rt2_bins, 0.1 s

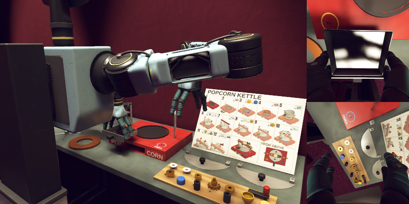R 383 -264 1060, 0 1 -100, 93 -37 -1, 112, tips 19 -66 131, 19 66 131, -19 66 131, -19 -66 131. L 318 56 916, 0 0 -100, -1 -100 0, 112, tips 19 67 130, 19 -68 130, -19 -68 129, -19 67 130. Base. Camera -364 -626 1301, 79 56 -25, 57 -82 -1

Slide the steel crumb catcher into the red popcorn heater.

0 128 127 127 128 128 127 0 128 128 128 128 128 128 128 128 128 128 128 128 123 120 121 129 129 129 21 128 125 129 128 132 128 128 132 128 128 124 129 128 128 128
